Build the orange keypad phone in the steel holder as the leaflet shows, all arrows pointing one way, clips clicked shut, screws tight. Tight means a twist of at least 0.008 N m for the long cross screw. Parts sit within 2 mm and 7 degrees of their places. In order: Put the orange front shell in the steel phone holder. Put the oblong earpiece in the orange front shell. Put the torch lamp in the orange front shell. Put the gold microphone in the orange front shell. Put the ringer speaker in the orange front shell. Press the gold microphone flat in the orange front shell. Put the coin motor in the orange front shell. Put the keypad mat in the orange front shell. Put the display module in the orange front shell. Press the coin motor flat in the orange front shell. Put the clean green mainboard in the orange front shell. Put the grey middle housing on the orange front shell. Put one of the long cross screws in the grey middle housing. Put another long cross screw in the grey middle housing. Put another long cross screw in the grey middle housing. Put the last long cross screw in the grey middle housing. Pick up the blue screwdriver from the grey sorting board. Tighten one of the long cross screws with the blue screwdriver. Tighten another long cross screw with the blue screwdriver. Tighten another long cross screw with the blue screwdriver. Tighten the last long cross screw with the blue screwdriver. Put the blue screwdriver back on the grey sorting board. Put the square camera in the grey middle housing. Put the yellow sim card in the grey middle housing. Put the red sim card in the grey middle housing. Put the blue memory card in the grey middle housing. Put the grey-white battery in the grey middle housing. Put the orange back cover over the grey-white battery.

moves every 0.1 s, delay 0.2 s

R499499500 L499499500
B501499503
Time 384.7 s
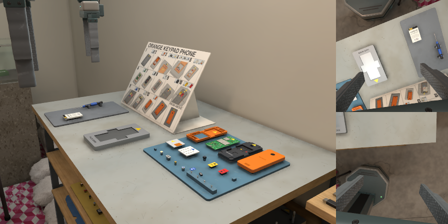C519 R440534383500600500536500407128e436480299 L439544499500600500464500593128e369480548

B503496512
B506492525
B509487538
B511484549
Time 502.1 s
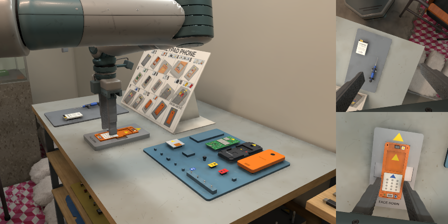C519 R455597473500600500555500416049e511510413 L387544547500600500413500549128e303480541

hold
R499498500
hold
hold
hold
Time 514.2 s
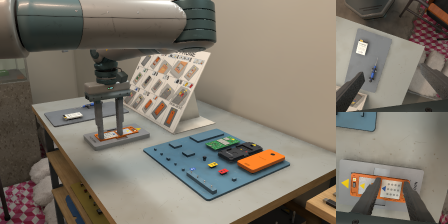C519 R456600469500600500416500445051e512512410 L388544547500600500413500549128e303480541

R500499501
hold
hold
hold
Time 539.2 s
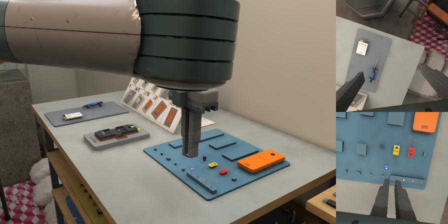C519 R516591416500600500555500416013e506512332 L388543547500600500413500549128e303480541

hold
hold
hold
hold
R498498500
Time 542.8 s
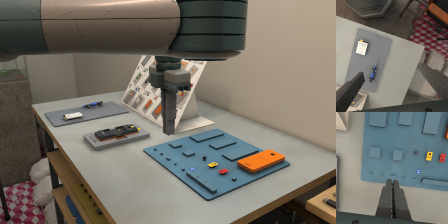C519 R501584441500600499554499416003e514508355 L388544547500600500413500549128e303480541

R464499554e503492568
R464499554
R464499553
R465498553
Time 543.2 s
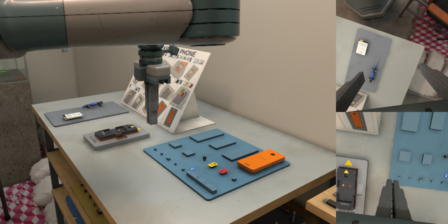C519 R487584462500600499554499416003e516504383 L388544547500600500413500549128e303480541

R465501552
R466505550
R471513543e487504552
R477521533
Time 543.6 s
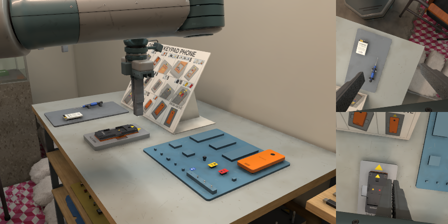C519 R475585480500600499554499416003e513504406 L388543547500600500413500549128e303480541

R487524520
R493523508
R498515501
hold
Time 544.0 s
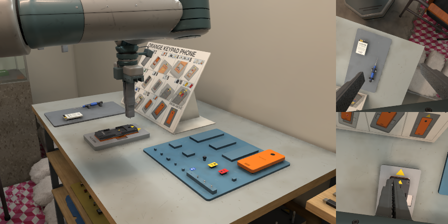C519 R469593489500600499554499416003e510507417 L387544548500600500413500549128e303480541

hold
hold
hold
R499500499
R500502499
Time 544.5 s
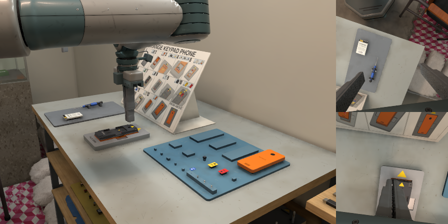C519 R469595489500600500554500416003e510508417 L387544547500600500413500549128e302480541

R500503499
R500503499
R499503499
R499502499
R499501500
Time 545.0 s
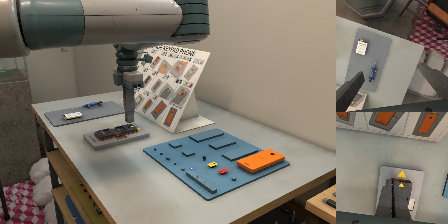C519 R469596489500600500554500416003e510509417 L387544547500600500413500549128e302480541

hold
hold
hold
hold
hold
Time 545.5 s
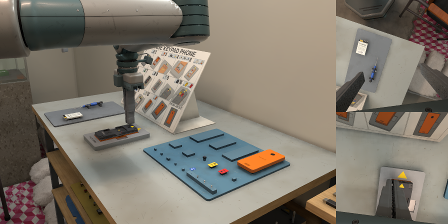C519 R469597489500600500554500416003e510509417 L387544547500600500413500549128e303480541

R500500498
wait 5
R499500499
R499501499
hold
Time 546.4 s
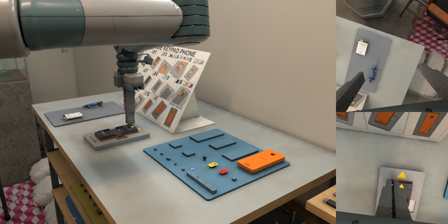C519 R469597489500600500554500416003e510510417 L387544547500600500413500549128e303480541

R499501499
hold
R499500499500500500510
hold
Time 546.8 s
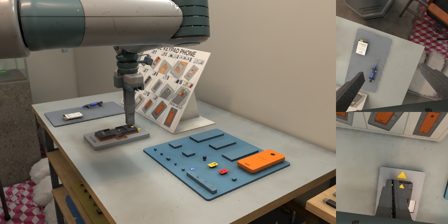C519 R469597489500600500554500416003e510510417 L387544547500600500413500549128e303480541

R499498500
R500493500
R500486500
R503482501
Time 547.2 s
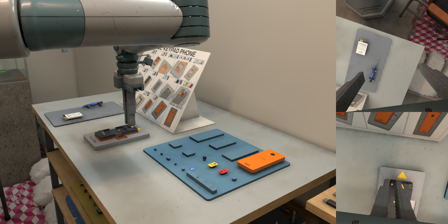C519 R469597489500600500554500416013e510510417 L387544547500600500413500549128e303480541

R506482503
R505488503
R503494502
hold
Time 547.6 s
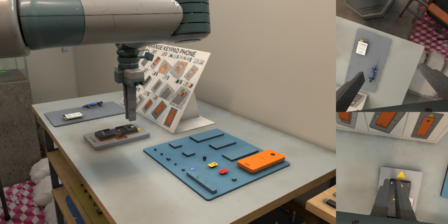C519 R470593490500600500554500416013e510508416 L387544547500600500413500549128e303480541

hold
hold
R502489494
R506480487
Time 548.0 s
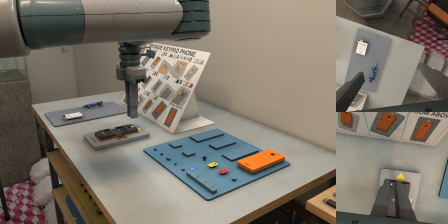C519 R471591490500600500554500416013e510507416 L387544547500600500413500549128e303480541

R515477474
R522481461e512492457
R529489449e513496445
R533494443e512499436
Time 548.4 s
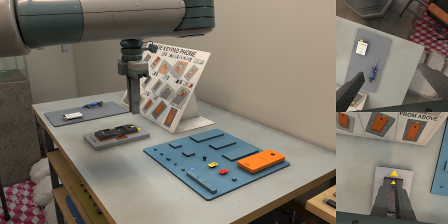C519 R474586485500600500554500416013e512505412 L387544548500600500413500549128e303480541

R534498441e509503433
R534499441e505503433
R534499441
R534499441
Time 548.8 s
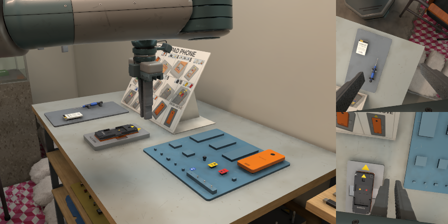C519 R488584463500600501555500416013e516504383 L388544547500600500413500549128e302480541

R534499440
R534499441
R534499441
R534500441
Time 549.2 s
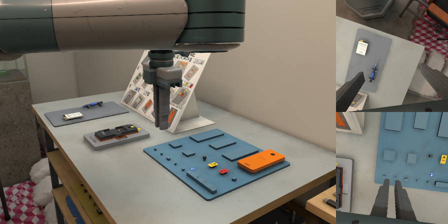C519 R500584442500600501555501416013e515507358 L388543547500600500413500549128e303480541

R534501441
R534503442
R530510448
R525518456
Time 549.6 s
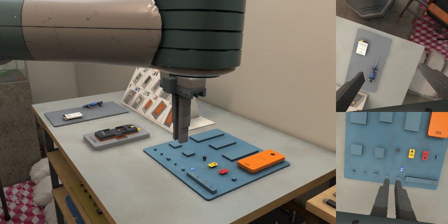C519 R513584422500600501555501416013e508511337 L388543547500600500413500549128e303480541

R515524472
R507525485
R502517495
R500508499
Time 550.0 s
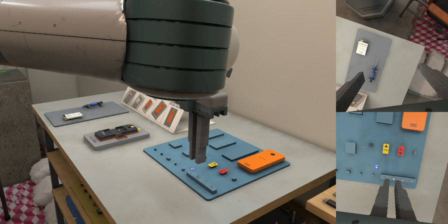C519 R520592410500600500555500416013e503513328 L388543547500600500413500549128e303480541

hold
hold
hold
hold
hold
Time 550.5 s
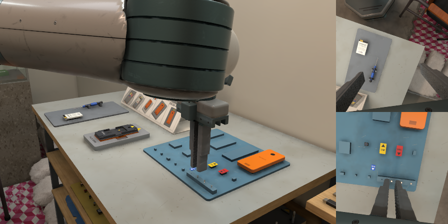C519 R520594410500600500554500416013e503513328 L388544547500600500413500549128e303480541

R498498500
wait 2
R498506500
R499513501
R499517500
R499515500
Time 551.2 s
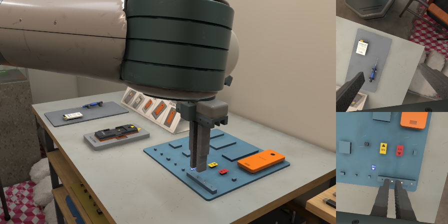C519 R520595410500600500554500416013e503513328 L388543547500600500413500549128e303480541

hold
R499503500
hold
hold
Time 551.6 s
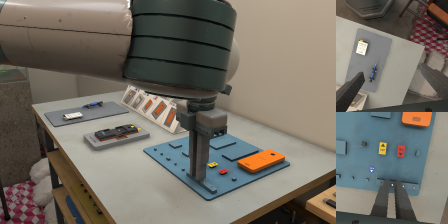C519 R520601410500600500554500416013e504513329 L388544547500600500413500549128e303480541

R499499499500500500487
hold
hold
hold
hold
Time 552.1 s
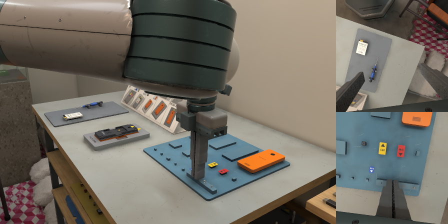C519 R520601410500600500555500416002e504513329 L388544547500600500413500549128e303480541

hold
R498487500
R497475502
R493462509
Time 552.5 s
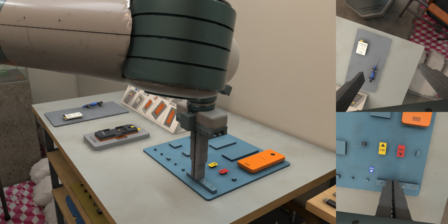C519 R520601410500600500554500416003e504513329 L388544547500600500413500549128e303480541

R486459519
R477464534500500500500
R470475545
R465487553e522489553 Le502500500
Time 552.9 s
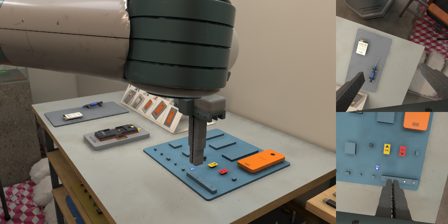C519 R518590413500600500554500416003e504512329 L388543547500600500413500549128e303480541

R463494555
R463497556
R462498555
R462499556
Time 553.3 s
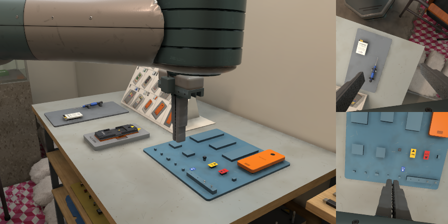C519 R506584433500600499554499416003e513508351 L388544547500600500413500549128e303480541

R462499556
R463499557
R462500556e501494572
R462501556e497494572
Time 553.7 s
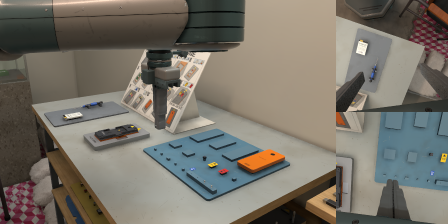C519 R495584450500600499554499416000e516506369 L388543547500600500413500549128e303479541

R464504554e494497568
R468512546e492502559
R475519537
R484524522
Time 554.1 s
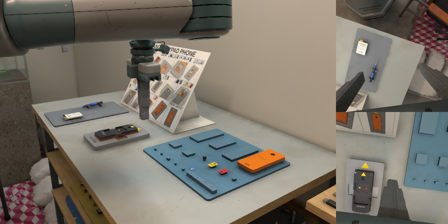C519 R480585472500600499554499416000e515504398 L388544547500600500413500549128e303479541

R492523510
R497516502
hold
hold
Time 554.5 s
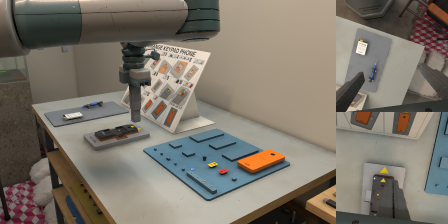C519 R475593480500600499554499416001e513508406 L387544548500600500413500549128e303479541

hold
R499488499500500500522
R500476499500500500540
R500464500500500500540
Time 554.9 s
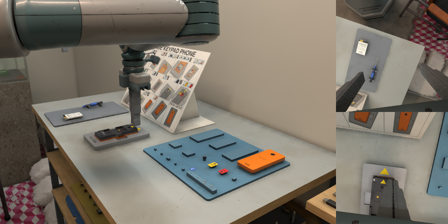C519 R475594480500600500554500416001e513508406 L387543547500600500413500549128e302479541

R499459499500500500540
R499461500500500500540
R499467499500500500520
R499480499e499488500
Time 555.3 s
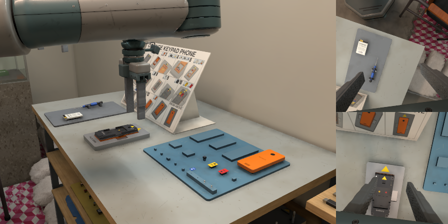C519 R475583480500600500554500416091e513502404 L388544547500600500413500549128e303479541

Re499494502
R499497499
hold
hold
